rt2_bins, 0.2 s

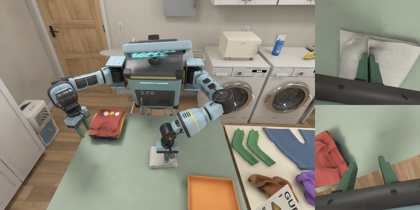R 490 -323 209, 3 14 -99, 98 -18 1, 44. L 490 93 20, 1 0 -100, 6 -100 0, 2. Base. Camera 1082 93 869, -78 -6 -62, -7 100 -1

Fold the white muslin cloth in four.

0 128 128 128 128 128 128 152 128 129 136 114 127 128 246 128 128 128
